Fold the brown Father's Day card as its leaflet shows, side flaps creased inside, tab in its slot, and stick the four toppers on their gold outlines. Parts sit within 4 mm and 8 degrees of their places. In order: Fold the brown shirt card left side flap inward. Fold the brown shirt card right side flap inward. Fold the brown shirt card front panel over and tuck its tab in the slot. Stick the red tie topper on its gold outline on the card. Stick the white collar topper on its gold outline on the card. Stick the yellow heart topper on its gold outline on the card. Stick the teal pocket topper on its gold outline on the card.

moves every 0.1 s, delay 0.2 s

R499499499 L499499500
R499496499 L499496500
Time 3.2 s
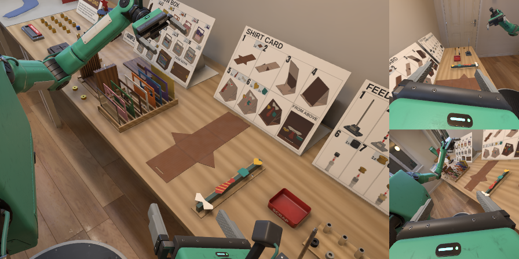C543 R495608316468531590589542517110e463637202 L481612470565517426425526439110e371652485

R499490500e501490500 L499489499e501491500
R499481500e501481500 L499481499e501482500
R498476499e501476500 L499475500e501477500
R498476499e501476500 L499476500e502478501
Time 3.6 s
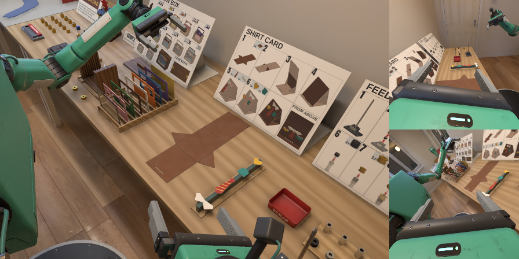C543 R495605316468531590589542517110e463635202 L481609470565517426425525439110e371651485

R499479500e501478500 L499478499e501479500
R499485500e499484501 L499486499e500484498
hold
R499499499 L499499500
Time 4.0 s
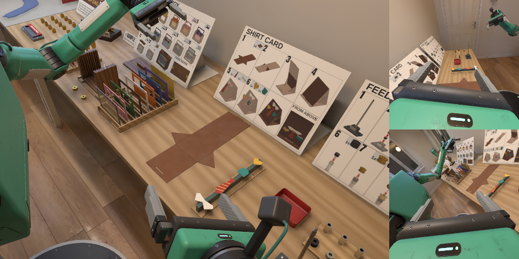C543 R495596316468531590589542517110e464625202 L481599470565517426425525439110e372641485

hold
hold
hold
hold
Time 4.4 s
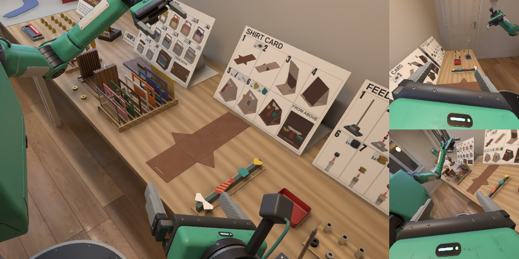C543 R495596316468531590589542517110e463624202 L481599470565517426425525439110e371639484

L499499498501501499500
L501500496503502498500
L503502492506503496500
L504503489508504495500e506497502
L505503485510506493500e507496503
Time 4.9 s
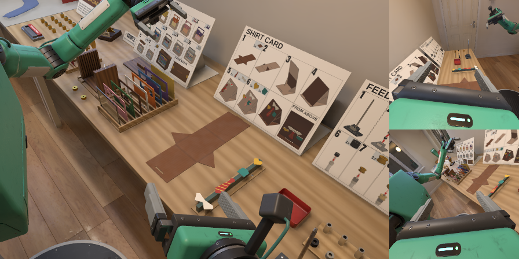C543 R495596316468531590589542517110e463624202 L482599469564518425424529442110e372639484

L506504483513507491500e511496502
L508506480515509489500e514496502
L509507477517511488500e516495502
L509508474519513486500e518494502
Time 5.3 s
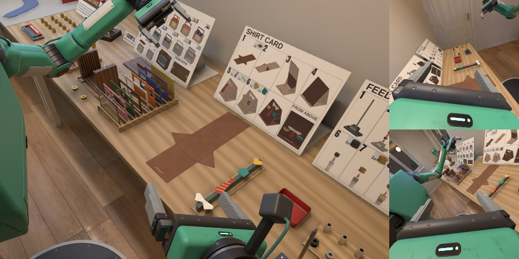C543 R495595316468531590589542517110e463624202 L485602461559525423424549458110e377638485

L509508472521514484500e519493502
L508509470522516483500e520491503
L508510469524519482500e522490503
L507511469525521480500e523488503
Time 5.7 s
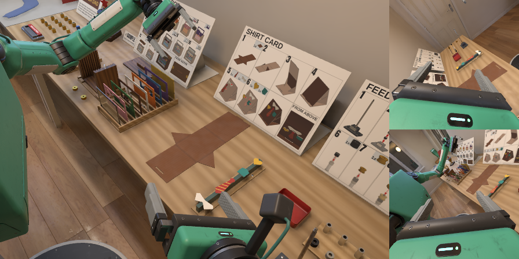C543 R495596316468531590589542517110e463624202 L489605451551535421430570486110e382636486

L506512468525523479500e523487502
L505513468525525478500e523485502
L504514469526528477500e524484502
L502515472527530477500e525482502
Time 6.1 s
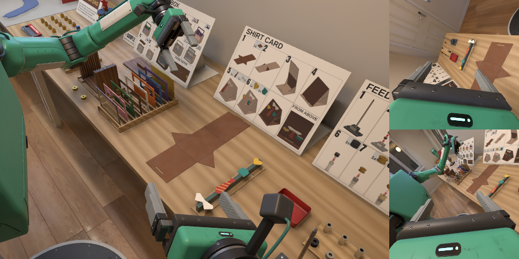C543 R495595316468531590589542517110e463624202 L493610438538551423457584533110e391631487

L501515474527532477500e525480502
L500515476526534478500e525478501
L499515479525536479500e523477501
L497516483525537480500e521475501
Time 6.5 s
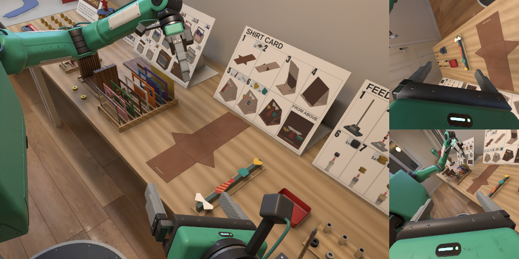C543 R495596316468531590589542517110e463624202 L495618425524571434516564575110e403621488

L496516487525538482500e521475500
L496515491525539483500e521474499
L496514495523539486500e519473499
L495514499523540488500e517471499
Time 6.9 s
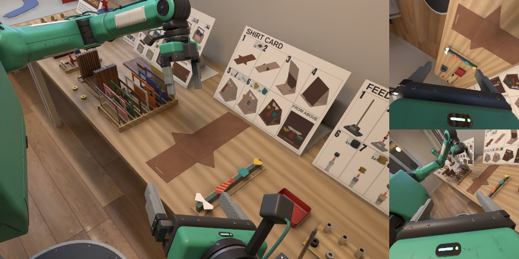C543 R495596315468531590589542517110e463624202 L494624419514586451564530571110e410613489

L494512502522540490500e516471498
L494511505521539492500e513474498
L495509508520537495500e513473497
L495508511520535497500e510473498
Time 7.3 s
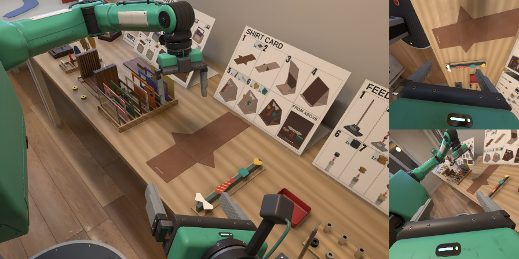C543 R495596315468531590589542517110e463624202 L492631419507597478598497520110e418599488

L495506513519534499500e510473497
L495504514517532501500e509476496
L495502515516529502500e507478496
L495501515515526503500e505477497
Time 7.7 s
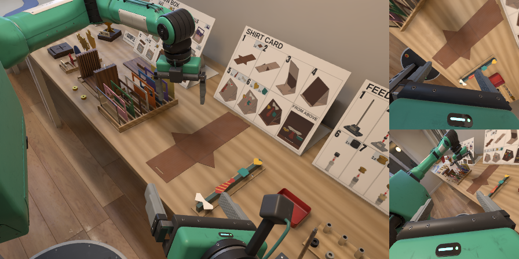C543 R495596315468530590589542517110e463624202 L490634424504600503595497469110e422588487

L495501515514524504500e505482497
L496499515512521504500e503483497
L497499513510518504500e503485497
L497499512509515504500e503489497
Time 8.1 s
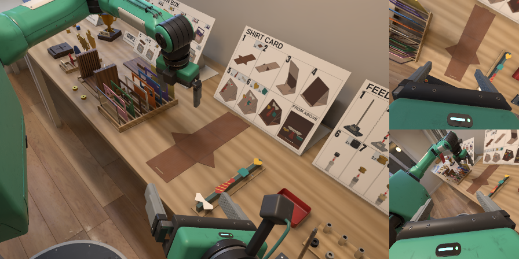C543 R495595315468530590589542517110e463624202 L489634429503598520580510441110e423581486

L497497510507512503500e501487498
L496499508506509503500
L497498506504506502500
L499498503502504501500
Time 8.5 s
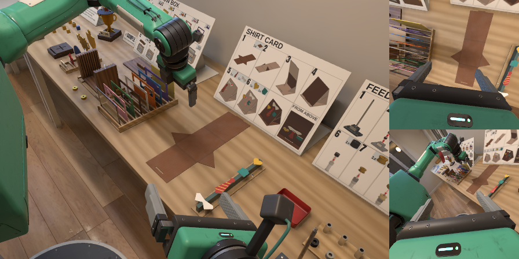C543 R495596315468530590589542517110e463624202 L488634434503595531566521428110e424575486

L499499502
hold
hold
hold
hold
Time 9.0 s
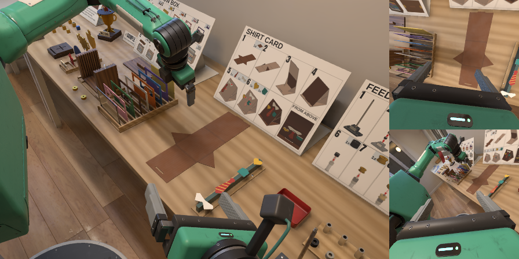C543 R495596315468531590589542517110e463624202 L488634435503594534562525425110e424574485

hold
L498499500
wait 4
R498497502501500500500
R498494505503500500500
R497491508506499500500e504501503
R497488512509499501500e506502505
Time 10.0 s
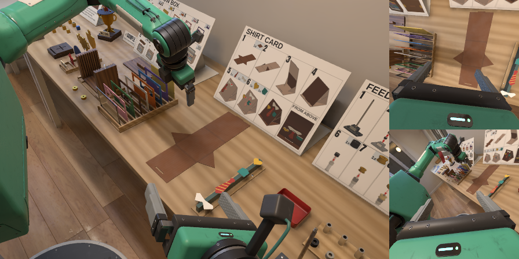C543 R495595316468530590589542518110e463624202 L488634435503594534562524425110e423574485

R497485515511499502500e508503506 L498499500
R497481517513499502500e510505508
R498477519515499502500e512505509
R499474521516500503500e514506511
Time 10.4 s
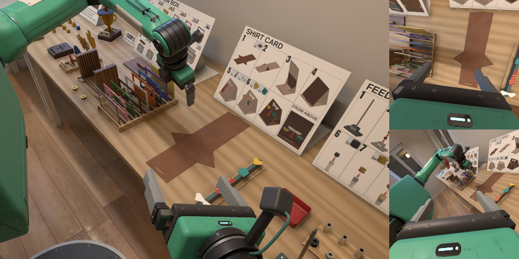C543 R494590321466516593588541525110e466625204 L488634435503594534562525425110e423574485

R500472522518500504500e515507513
R500470523518501506500e517507515
R502469524518502507500e519506517
R505469526518503508500e521505518
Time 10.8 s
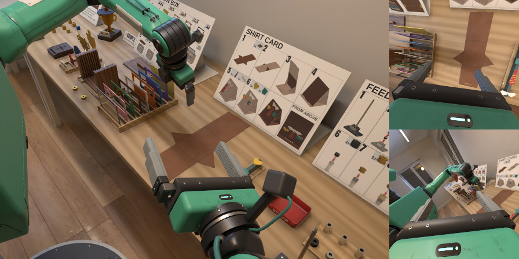C543 R494580329465496594586538534110e471627208 L488634435503594534562525425110e423574485

R507471528516504509500e523502520 L499499501
R509474530514505511500e524501521
R510478532511506512500e525499522
R511484535508508512500e526496523
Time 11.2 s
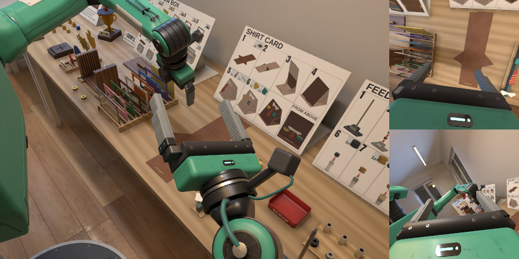C543 R497568340471469591583539540110e480628215 L488634435503594534562525425110e423574485

R511491538504509512500e527492524
R510499542500509512500e528489525
R508507544495509512500
R506516546490509511500
